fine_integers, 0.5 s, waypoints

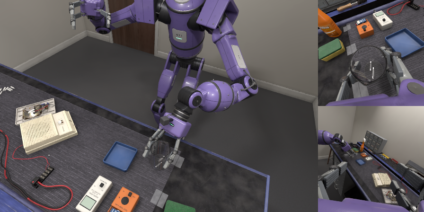R 487 -258 340, 76 59 -26, 64 -75 16, 128. L 761 210 47, 69 -13 -72, -19 -98 0, 67. Camera 1107 347 681, -65 -28 -70, -44 90 5
48724,-25834,33979,-20880,-9209,-16980,12792,76117,20989,4654,28320,-2750,11528,6691

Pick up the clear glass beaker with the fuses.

48723,-25837,33978,-20884,-9216,-16984,12800,76115,20991,5605,28312,-2745,11547,5415
